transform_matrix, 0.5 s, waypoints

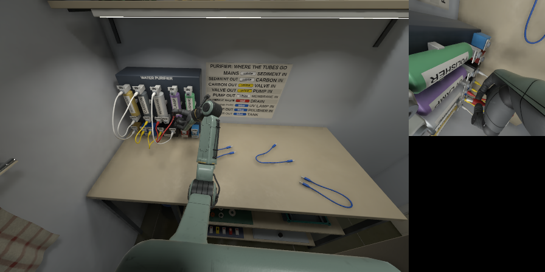R 256 -709 247, 96 -28 5, 1 -13 -99, 0, tips 19 43 126, 25 68 131, 8 54 76, -14 52 67. Base. Head -86 43. Camera 36 -82 690, 5 -73 -68, -100 -7 0
matrix: -0.289 0.011 0.957 0.256 -0.949 -0.132 -0.285 -0.709 0.123 -0.991 0.049 0.247; gripper: 0.000; thumb: 0.019 0.043 0.126; index: 0.025 0.068 0.131; middle: 0.008 0.054 0.076; ring: -0.014 0.052 0.067
base: 0.000 0.000 0.000
head: -1.500 0.749

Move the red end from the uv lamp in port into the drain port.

matrix: -0.279 -0.186 0.942 0.235 -0.959 0.004 -0.283 -0.700 0.049 -0.983 -0.180 0.117; thumb: 0.026 0.068 0.112; index: 0.030 0.042 0.112; middle: 0.008 0.055 0.076
